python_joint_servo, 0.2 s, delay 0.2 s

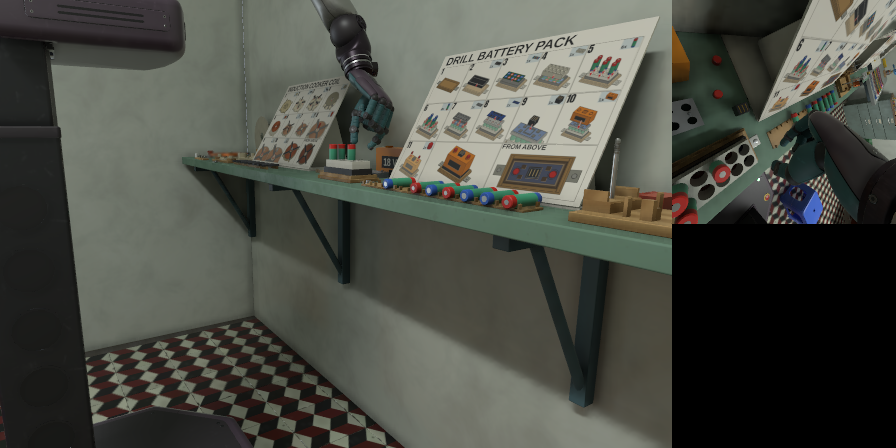R joints -17 56 -20 98 -19 32 79, 500 -62 889, -33 9 -94, 41 -88 -23, 14, tips 15 26 125, 15 67 126, 6 43 74, -10 40 66, -21 39 60. Torso joints 797. Base. Camera -60 -867 907, 51 84 -19, 85 -52 0
arm.servo_j([-0.297, 0.969, -0.357, 1.717, -0.332, 0.567, 1.386])
arm.gripper.move(0.014)
arm.move_thumb(0.015, 0.026, 0.125)
arm.move_index(0.015, 0.067, 0.126)
arm.move_middle(0.006, 0.043, 0.074)
arm.move_ring(-0.010, 0.040, 0.066)
arm.move_little(-0.021, 0.039, 0.060)
torso.move(0.797)
base.move(0.000, 0.000, 0.000)

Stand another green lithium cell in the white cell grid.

arm.servo_j([0.040, 0.908, -0.301, 1.991, -0.243, -0.058, 1.372])
arm.move_thumb(0.015, 0.027, 0.125)
arm.move_ring(-0.010, 0.041, 0.066)
